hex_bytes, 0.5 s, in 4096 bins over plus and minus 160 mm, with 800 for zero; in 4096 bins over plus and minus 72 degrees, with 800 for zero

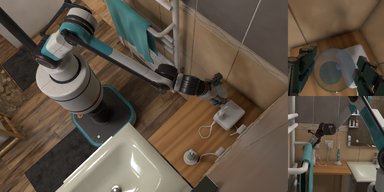R 202 1138 416, 60 79 14, 21 1 -98, 78. Camera 1316, -13 93 34, 99 14 0

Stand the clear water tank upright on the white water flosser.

B669B88638068017F16D9
